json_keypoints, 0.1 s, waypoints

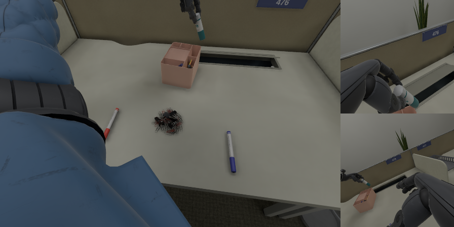R 450 -45 315, -17 83 -53, 98 21 1, 96, tips 17 -13 122, 29 106 123, 6 107 125, -18 107 121. L 653 535 220, 31 -32 -90, -81 -58 -7, 9, tips 17 -29 124, 25 -66 125, 6 -44 68, -13 -41 60. Camera 174 62 451, 39 51 -77, 79 -61 0
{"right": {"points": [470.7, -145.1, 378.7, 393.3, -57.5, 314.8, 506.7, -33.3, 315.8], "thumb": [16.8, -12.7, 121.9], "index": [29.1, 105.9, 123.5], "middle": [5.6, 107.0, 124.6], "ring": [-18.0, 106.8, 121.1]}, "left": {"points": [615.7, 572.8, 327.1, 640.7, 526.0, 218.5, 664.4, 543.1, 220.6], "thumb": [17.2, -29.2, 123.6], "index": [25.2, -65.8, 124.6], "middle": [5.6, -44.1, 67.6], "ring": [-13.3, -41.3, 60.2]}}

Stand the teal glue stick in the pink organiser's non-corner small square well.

{"right": {"points": [470.5, -145.1, 378.6, 393.3, -57.4, 314.6, 506.7, -33.3, 315.8]}, "left": {"points": [596.8, 601.4, 316.1, 636.4, 540.8, 219.9, 650.8, 554.6, 219.2], "thumb": [18.0, -33.2, 123.0], "index": [25.2, -62.2, 123.6], "middle": [5.6, -44.1, 66.8], "ring": [-13.3, -41.5, 60.0]}}
